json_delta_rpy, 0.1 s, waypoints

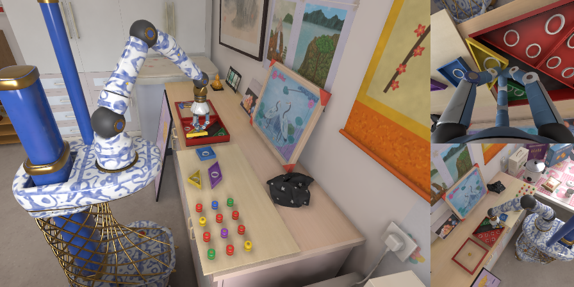R 434 239 78, -4 -5 -100, 72 69 -6, 0, tips 0 -9 147, 6 4 146, -6 4 146. Base. Camera 223 -821 723, 22 79 -56, 97 -25 4

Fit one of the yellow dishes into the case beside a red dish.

{"arm": {"position": {"x": 1.7, "y": 3.8, "z": -1.6}, "rotation": {"roll": 0.5, "pitch": 0.1, "yaw": 1.6}, "thumb": {"thumb_x": 0.0, "thumb_y": 11.1, "thumb_z": -5.9}, "index": {"index_x": -11.6, "index_y": -8.1, "index_z": -7.9}, "middle": {"middle_x": 11.0, "middle_y": -7.5, "middle_z": -7.5}}, "base": {"forward": 0.5, "left": 0.1, "turn_left": 0.0}}
